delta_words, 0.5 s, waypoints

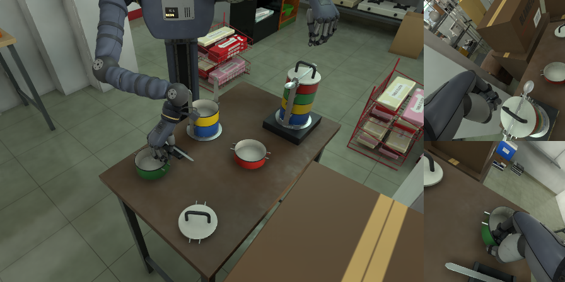R -152 705 658, 11 99 -4, -72 5 -69, 0, tips 16 37 124, 21 54 126, 4 51 124, -13 51 122, -27 53 110. L 313 382 854, 0 100 0, -25 0 97, 0, tips 12 -47 118, 20 -47 124, 2 -49 125, -12 -51 122, -27 -53 109. Camera 734, 0 69 73, 100 0 0

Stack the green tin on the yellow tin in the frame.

R right 3 up 36 away 4 ccw 3 tipleft 1 close 1t502531485i499480491m500494497r501493498l500496499 L right 0t501512503i504495502m502499501r500500500l500500500
